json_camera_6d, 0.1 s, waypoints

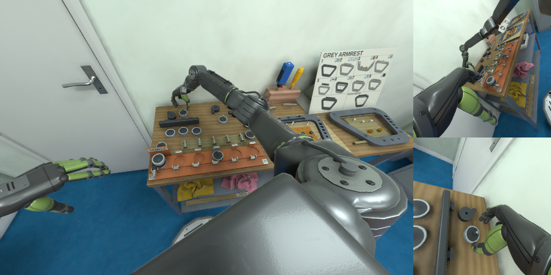R -136 -173 761, 1 62 78, -91 -31 26, 57, tips 15 11 124, 24 83 125, 7 83 125, -10 40 66, -21 39 60. L -304 132 350, 20 40 89, -61 77 -21, 96, tips 15 12 123, 21 -106 124, 4 -106 125, -13 -107 122, -28 -104 102. Base. Head -30 52. Camera 554, 0 -61 -79
{"right": {"position": [-0.136, -0.173, 0.761], "rotation": [-0.404, 0.718, -0.567, -0.915, -0.309, 0.260], "gripper": 0.057, "thumb": [0.015, 0.011, 0.124], "index": [0.024, 0.083, 0.125], "middle": [0.007, 0.083, 0.125], "ring": [-0.010, 0.040, 0.066], "little": [-0.021, 0.039, 0.060]}, "left": {"position": [-0.304, 0.132, 0.350], "rotation": [0.768, 0.500, -0.400, -0.608, 0.767, -0.208], "gripper": 0.096, "thumb": [0.015, 0.012, 0.123], "index": [0.021, -0.106, 0.124], "middle": [0.004, -0.106, 0.125], "ring": [-0.013, -0.107, 0.122], "little": [-0.028, -0.104, 0.102]}, "base": [0.000, 0.000, 0.000], "head": [-0.524, 0.909]}

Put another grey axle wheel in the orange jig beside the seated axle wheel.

{"right": {"position": [-0.136, -0.158, 0.777], "rotation": [-0.404, 0.718, -0.566, -0.915, -0.309, 0.260], "gripper": 0.058, "thumb": [0.015, 0.010, 0.124], "index": [0.024, 0.083, 0.125], "middle": [0.007, 0.083, 0.125], "ring": [-0.010, 0.041, 0.066], "little": [-0.021, 0.039, 0.060]}, "left": {"position": [-0.304, 0.132, 0.350], "rotation": [0.777, 0.491, -0.393, -0.597, 0.773, -0.215], "gripper": 0.096, "thumb": [0.015, 0.012, 0.123], "index": [0.021, -0.106, 0.124], "middle": [0.004, -0.106, 0.125], "ring": [-0.013, -0.107, 0.122], "little": [-0.028, -0.104, 0.102]}, "base": [0.000, 0.000, 0.001], "head": [-0.513, 0.903]}
